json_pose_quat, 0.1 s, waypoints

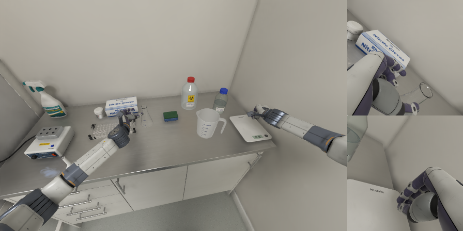R 762 -451 88, 37 -8 -93, 91 -19 37, 0, tips 15 41 124, 21 51 125, 4 49 125, -12 51 122, -28 53 109. L 706 251 141, 82 -51 -26, -53 -85 0, 38, tips 15 -11 125, 15 -83 126, 6 -44 75, -10 -40 66, -22 -39 60. Base. Camera 133 7 638, 74 4 -67, 5 -100 0
{"right": {"position": [0.762, -0.451, 0.088], "rotation": [0.148, 0.761, 0.620, 0.121], "gripper": 0.000, "thumb": [0.015, 0.041, 0.124], "index": [0.021, 0.051, 0.125], "middle": [0.004, 0.049, 0.125], "ring": [-0.012, 0.051, 0.122], "little": [-0.028, 0.053, 0.109]}, "left": {"position": [0.706, 0.251, 0.141], "rotation": [0.168, 0.763, -0.217, 0.586], "gripper": 0.038, "thumb": [0.015, -0.011, 0.125], "index": [0.015, -0.083, 0.126], "middle": [0.006, -0.044, 0.075], "ring": [-0.010, -0.040, 0.066], "little": [-0.022, -0.039, 0.060]}, "base": [0.000, 0.000, 0.000]}

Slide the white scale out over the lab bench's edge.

{"right": {"position": [0.762, -0.452, 0.087], "rotation": [0.147, 0.761, 0.620, 0.121], "thumb": [0.016, 0.044, 0.123], "index": [0.021, 0.048, 0.124]}, "left": {"position": [0.707, 0.249, 0.141], "rotation": [0.166, 0.763, -0.221, 0.584], "thumb": [0.016, -0.010, 0.124], "little": [-0.021, -0.039, 0.060]}, "base": [0.013, -0.052, 0.084]}
